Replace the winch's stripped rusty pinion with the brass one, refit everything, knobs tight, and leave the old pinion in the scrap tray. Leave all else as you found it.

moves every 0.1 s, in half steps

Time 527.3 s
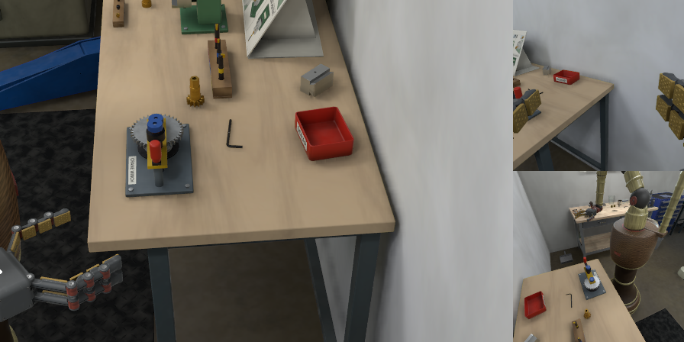C541 R443726471577508564564497423132e379621454

R499496502500500500460
R509498516499500502460
R527500536495500505460
R546504562491498511500
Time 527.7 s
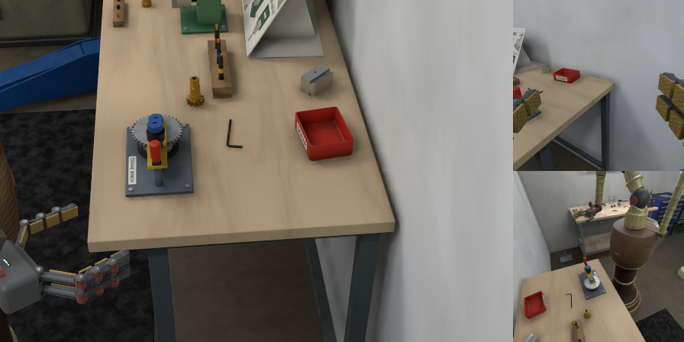C541 R447727476576511564564497423130e382619456

R558504579488498516500
R558504590486500516460
R554504595486500516460
R548504597488500516460
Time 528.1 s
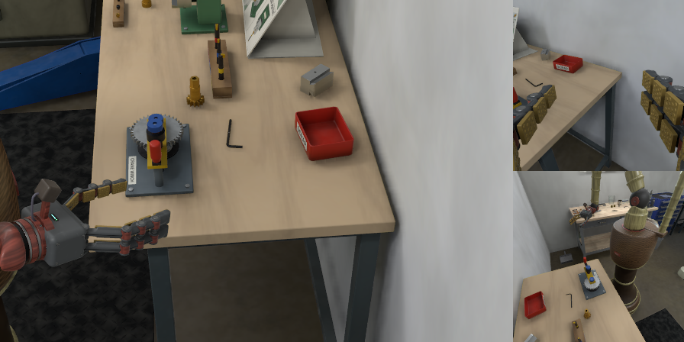C541 R459728494574525563565498424099e392611469

R544504598488498516460
R538504599488498516460
R534502600486498518460
R529502604486500518500
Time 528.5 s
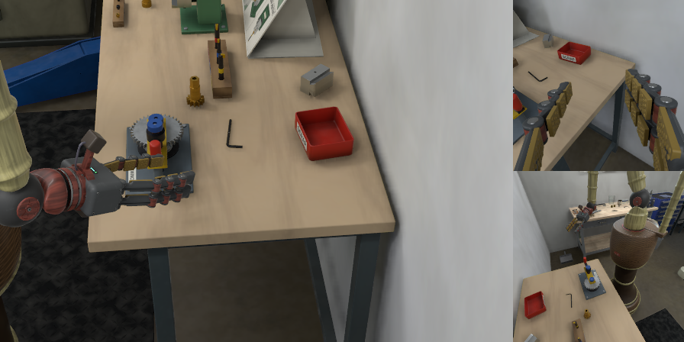C541 R467730515569540561566499425062e400602487

R525502605486500516500
R520504607488500516500
R518504607488498516500
R513504606488498516500
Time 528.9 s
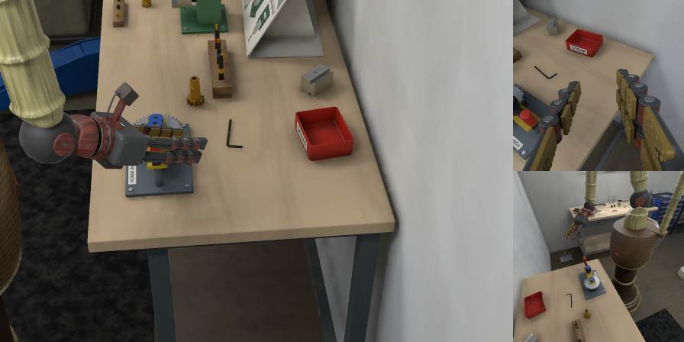C541 R472731537563553557567499426045e403595507

R507504608488498516500
R502502603487498514500
R498502598487498514500
R497502580491500511500
